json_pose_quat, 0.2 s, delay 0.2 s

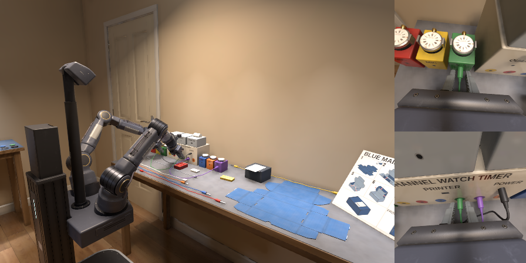R 695 -27 48, 64 1 -77, 1 -100 0, 24. L 696 202 48, 64 0 -77, 0 -100 0, 24. Base. Camera -456 -1138 560, 75 63 -20, 64 -77 1
{"right": {"position": [0.695, -0.027, 0.048], "rotation": [0.001, -0.940, -0.004, -0.342], "gripper": 0.024}, "left": {"position": [0.696, 0.202, 0.048], "rotation": [0.000, 0.941, 0.002, 0.339], "gripper": 0.024}, "base": [0.000, 0.000, 0.000]}

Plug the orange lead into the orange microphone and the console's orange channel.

{"right": {"position": [0.650, -0.030, 0.097], "rotation": [-0.030, -0.936, 0.082, -0.341]}, "left": {"position": [0.645, 0.209, 0.080], "rotation": [-0.036, 0.935, 0.083, 0.344]}}
